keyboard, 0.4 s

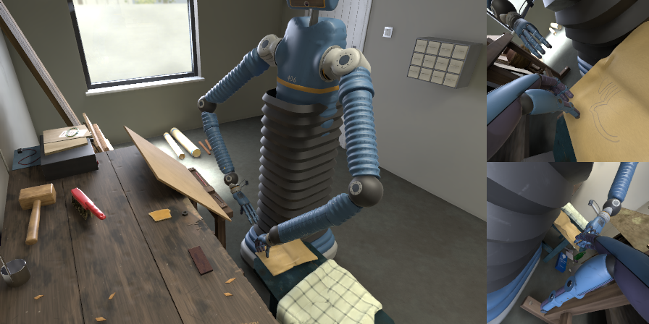R 30 1159 1449, 14 98 -16, 49 -21 -85, 116, tips 16 -20 141, 26 152 119, 4 172 118, -17 156 119. L 132 1193 1187, 0 100 0, 49 0 -87, 31, tips 15 -35 144, 23 -82 142, 6 -81 142, -10 -82 138. Camera 1569, 0 48 88, 100 -1 0

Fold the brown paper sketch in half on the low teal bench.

L> a1 f2 w2 k12 l7 z2
